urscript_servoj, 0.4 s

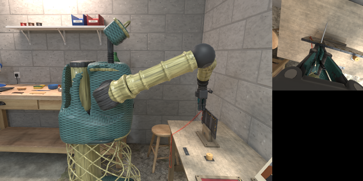R joints 117 10 63 95 -66 -67 -105, 704 148 915, 4 1 -100, 0 -100 -1, 3. Torso joints 545. Base. Camera 272 -1118 1326, -5 98 -22, 100 5 0
servoj([2.0401, 0.1703, 1.1006, 1.6659, -1.1496, -1.1679, -1.8385])
rq_move(249)
set_torso([0.545])
set_base([0.000, 0.000, 0.0000])

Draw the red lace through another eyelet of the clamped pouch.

servoj([2.0393, 0.1707, 1.1009, 1.6648, -1.1482, -1.1687, -1.8400])
rq_move(214)
set_base([0.000, 0.000, -0.0001])
